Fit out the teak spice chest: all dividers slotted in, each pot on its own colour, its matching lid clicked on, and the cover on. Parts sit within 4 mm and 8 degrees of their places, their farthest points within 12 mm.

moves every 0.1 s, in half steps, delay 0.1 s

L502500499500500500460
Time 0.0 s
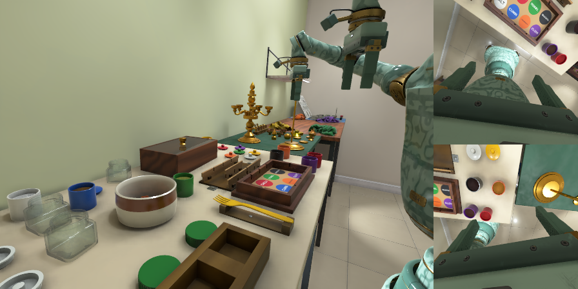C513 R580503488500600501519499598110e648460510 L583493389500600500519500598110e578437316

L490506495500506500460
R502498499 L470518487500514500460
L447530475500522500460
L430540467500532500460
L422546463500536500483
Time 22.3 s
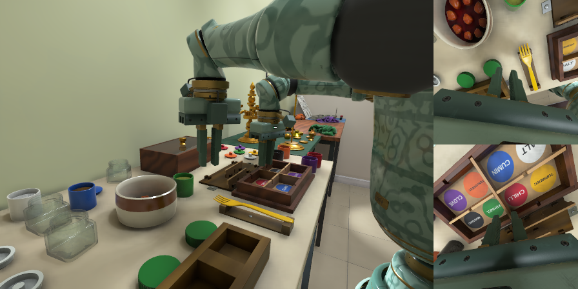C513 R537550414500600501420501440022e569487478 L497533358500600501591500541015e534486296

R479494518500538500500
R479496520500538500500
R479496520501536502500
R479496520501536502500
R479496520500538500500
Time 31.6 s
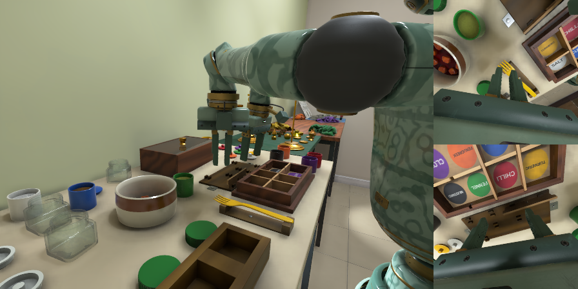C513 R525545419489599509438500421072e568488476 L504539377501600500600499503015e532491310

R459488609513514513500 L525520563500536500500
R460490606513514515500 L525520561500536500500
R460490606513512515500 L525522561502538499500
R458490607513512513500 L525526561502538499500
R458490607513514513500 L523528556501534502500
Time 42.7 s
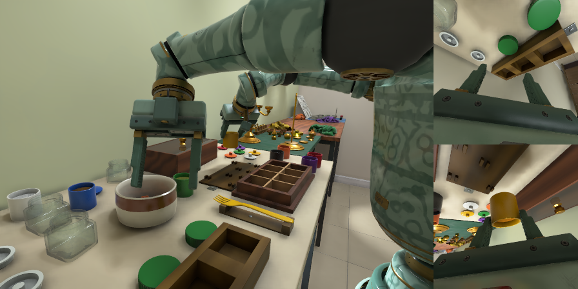C513 R513534439480576562405500469052e563477466 L482532326500587451600500499072e533483302

R535512391500506500500
R537512390499506498500
R535512391498506501500e485492399
R536512393498506501500e491502404
R533514396500506500500
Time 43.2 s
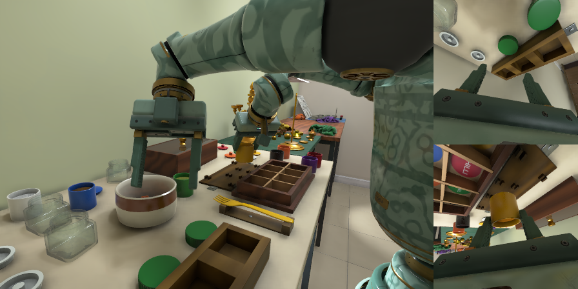C513 R521538410483576563403499475052e557472441 L482532326500587451600500499072e533483302

R529516406500506500500
R521518432
R514516461
R508512485
R503504497
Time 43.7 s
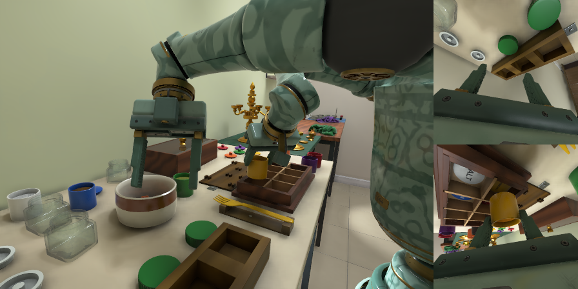C513 R527542392485576564402499478052e557474421 L482532326500587451600500499072e533483302

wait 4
R501498502
hold
hold
hold
R501506502500502500500
R501516502
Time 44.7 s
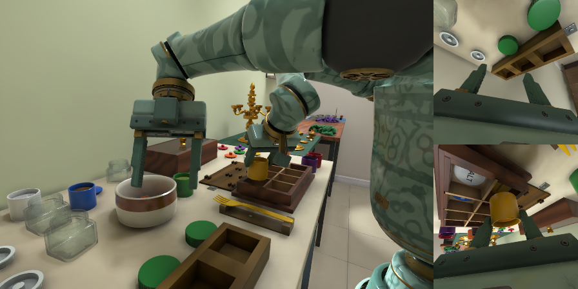C513 R527542392485576563402499478052e557475421 L482532326500587451600500499072e533483302

R500524500
R502526499
R502528499
R502528499
R502522499
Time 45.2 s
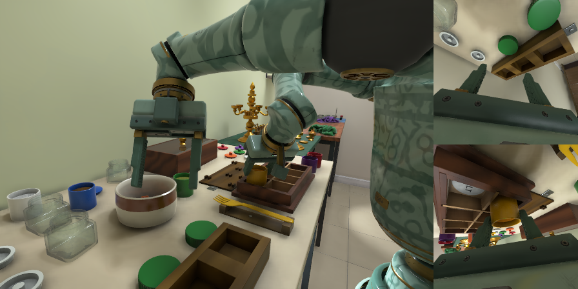C513 R527549392486576564402499479052e556479420 L482532326500587451600500499072e533483302

R500510500498500501514
R503504501
hold
hold
R502502499499500498500
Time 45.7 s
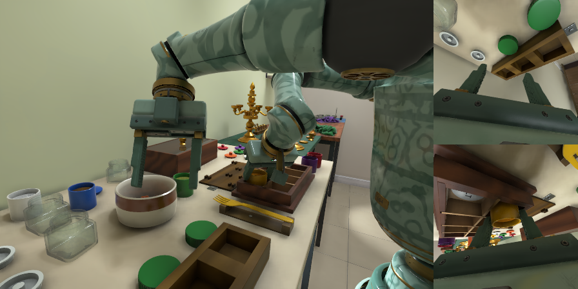C513 R527552392485576563402499479060e556482420 L482532326500587451600500499072e533483302

R500500500
R500494500
R503478501498500501500
R503460503496502499500e499476517
R508454512484508497500
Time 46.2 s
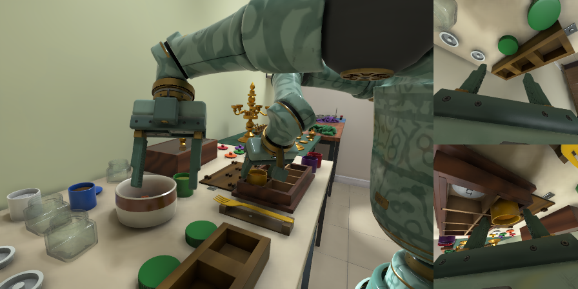C513 R527549392486577562402499479066e556481421 L482532326500587451600500499072e533483302

R514456523475514496506
R519460532469518496500
R522464535465518495500
R522466535465518495500
R520468535465518497500
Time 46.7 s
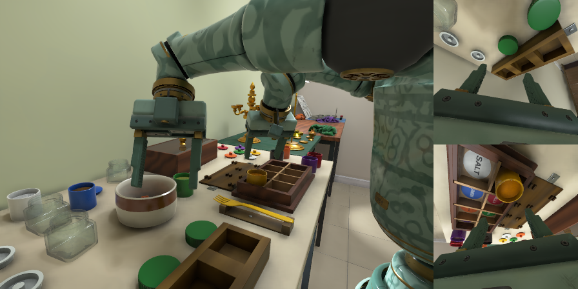C513 R531539399495591542400499492072e557473440 L482532326500587451600500499072e533483301

R520472535466518499500
R520472535466518499500
R520476535466518499500
R518482534468516500500
R513496525475514502500
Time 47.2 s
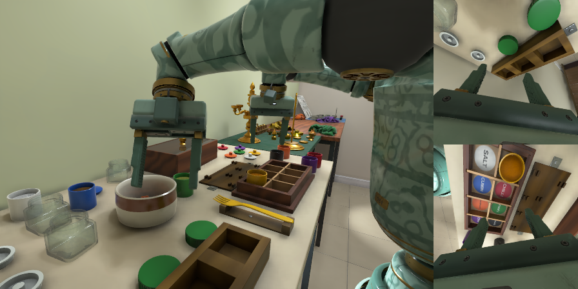C513 R536532408500599511400499508072e564473466 L482532326500587451600500499072e533483301

R509510514484510501500
R506510504492504501500
R503504501
hold
hold
B500501497
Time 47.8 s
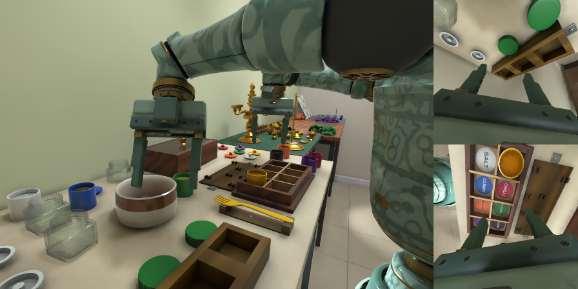C513 R538533411499600501401499514072e569478476 L482532326500587451600500499072e533483301

B500506488
B500512474
B500518460
B501523448
B501528438
